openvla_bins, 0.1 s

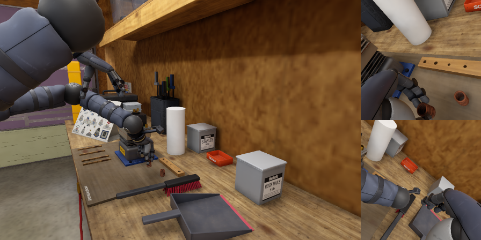R -257 -84 682, -1 97 23, 85 -12 52, 96, tips 15 -12 123, 21 106 124, 4 106 125, -13 107 122, -28 104 102. L -143 185 944, 4 98 22, -16 22 -96, 15, tips 15 -31 124, 24 -61 125, 6 -62 125, -9 -40 59, -21 -39 54. Base. Camera 482, 1 -97 -23

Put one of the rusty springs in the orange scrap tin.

128 128 128 128 128 128 255 128 128 128 128 128 128 128 128 128 128 128 128 128 128 128 145 123 134 127 130 125 1 128 128 128 128 128 128 128 128 128 128 128 128 128 128 128 128 128 128
